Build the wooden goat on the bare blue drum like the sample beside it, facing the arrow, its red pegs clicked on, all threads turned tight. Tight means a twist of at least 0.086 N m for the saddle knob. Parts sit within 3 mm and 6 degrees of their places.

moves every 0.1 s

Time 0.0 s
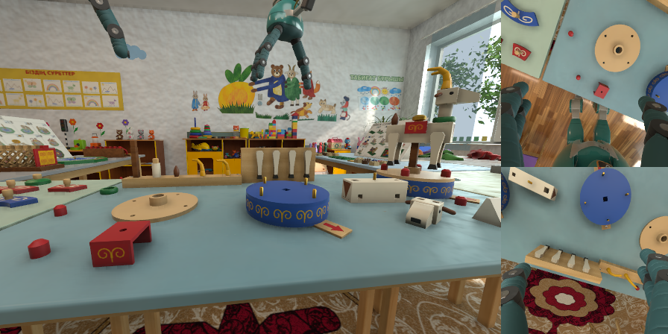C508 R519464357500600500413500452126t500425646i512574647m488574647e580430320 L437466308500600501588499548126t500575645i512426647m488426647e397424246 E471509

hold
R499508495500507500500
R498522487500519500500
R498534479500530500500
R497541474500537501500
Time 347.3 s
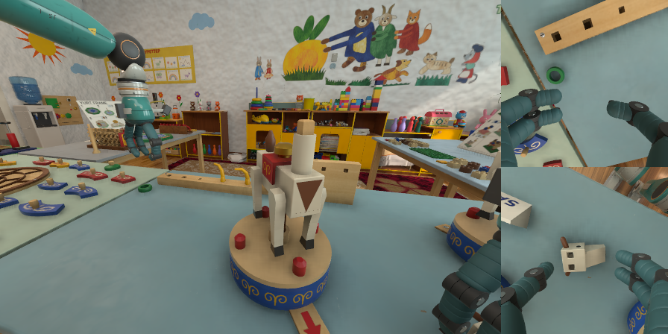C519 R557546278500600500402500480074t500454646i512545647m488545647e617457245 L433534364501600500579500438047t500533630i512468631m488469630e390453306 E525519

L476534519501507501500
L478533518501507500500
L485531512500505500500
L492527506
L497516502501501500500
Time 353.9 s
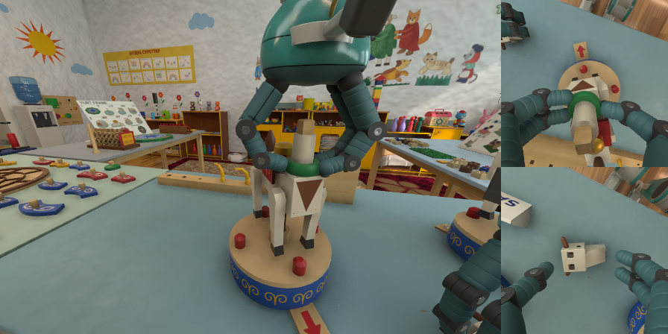C520 R557547275500600500402500482074t500454646i512545647m488545647e617458241 L516518295502600500400502501028t500524629i512480630m488478630e447454327 E525519

hold
R500507500 Lt500499500i500501500m500502499
R500514500 Lt500501500i500501500m500501500
R500515500 Lt500502500i500498500m500498500
R500513500 Lt500503500i500497500m500497500
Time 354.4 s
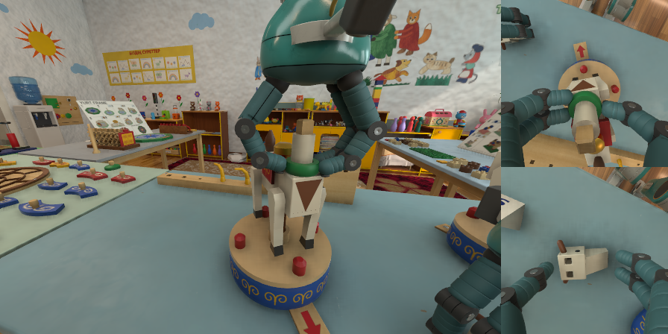C520 R557552275500600500402500482074t500454646i512545647m488545647e616461242 L516518295502600500400502501030t500526630i512479631m488477631e447454327 E525519

R500513500t500505500i500496500m500496500e499504503 Lt500504500i500495500m500496500
R500513500t500503500i500497500m500497500 L500498500t500506500i500492500m500494500
Rt500505500i500495500m500495500 L500489500t500503500e500490498
R500502499t500505500i500495500m500495500 L500480500m500496500
Ri500495500m500495500 L500475500
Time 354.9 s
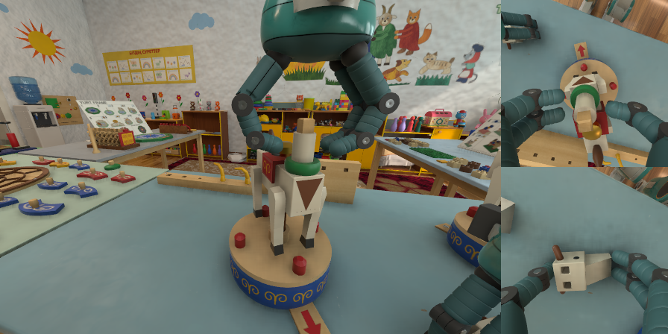C520 R557556275500600500402500482063t500460646i512540647m488540647e616463243 L516511295502600500400502501042t500531629i512471631m488471631e446450327 E525519

R500500500t500506499i500495499m500495499 L500473500
Rt500517497i500487498m500487498 L500475500
R500499500t500515497i500489498m500489498 L500478502500499501500
R500490500t500512498i500490499m500490499 L498485514500494501500
R499478501500499500500t500508499i500493500m500493500 L496492528500489500500
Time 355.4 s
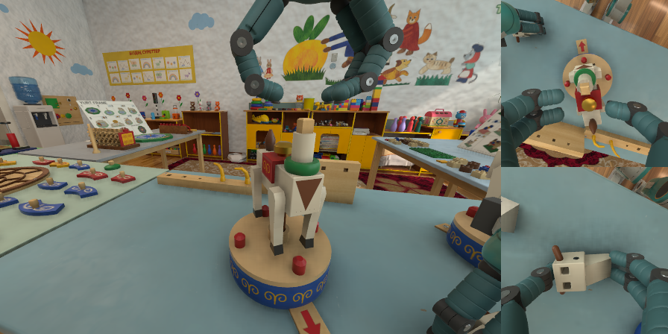C519 R558554271500600500402500480057t500463645i512537646m488537646e618462240 L516501295501600500400501493043t500531629i512471631m488470631e445445320 E525519

R496467502500492500500t500506499i500495500m500495500 L493502542500483500500e481503500
R493458503500484500500t500504500i500496500m500496500 L492510552500479500500e481505500
R489450504500475500500t500503500i500497500m500496500 L492515555500478500500e483509501
R486445505500468500500t500502500m500497500 L492517554501478500500e490509501
R485441506500466500500i500498500 L492518551501478500500
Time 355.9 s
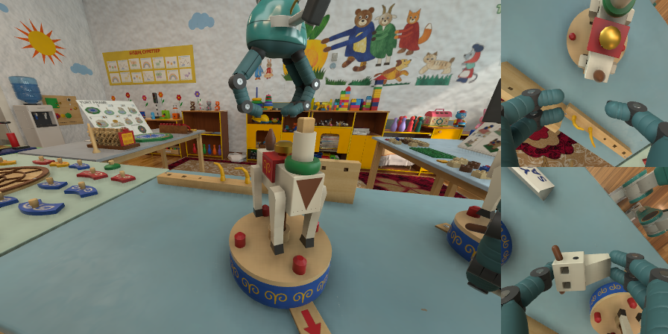C519 R553527273500600501419500441059t500461646i512537647m488537647e616448238 L512507324501600500411501455043t500531629i512471631m488470631e436449320 E525519

R484441507500465500500m500498500 L493521547501479500500
R480446508499464500500 L494522537501483501500
R474449511499462500500i500497500m500497500e481479512 L497515526501488500500
R464460514500461500500t500504500e472483522 L499508514
R454471517500461500500e464490531
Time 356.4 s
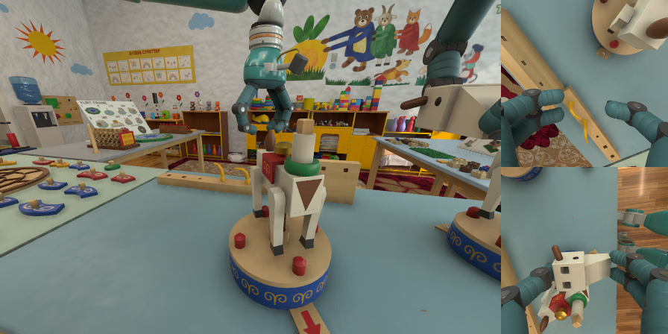C520 R536500283499600500476500403059t500461646i512537647m488537647e605435246 L509514343501600500423501436043t500531629i512471631m488470631e435454327 E525519

R449482520500463500500e457497536 L500500500500500500500
R449491520500467500500e455501534
R460501516500475500500t500503499e465504525
R474508510500483500500i500498499m500498499
R488506505501492501500
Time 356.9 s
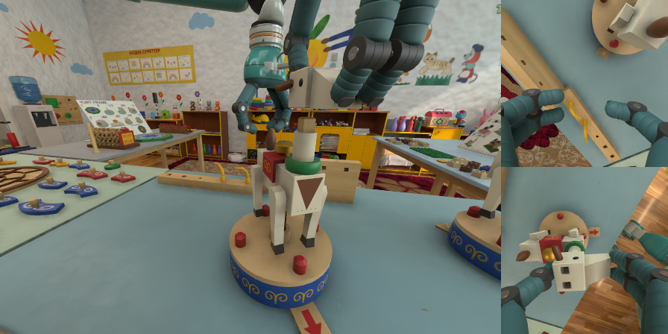C519 R516498287500600499526499403059t500461645i512537647m488537647e586436259 L510515339501600500424501435043t500531629i512471631m488470631e436454321 E525519

R497502501501498501500i500498500
Rt500505500i500497500m500497500
R500500500t500506500i500495500m500495500
R500501500
R501502500
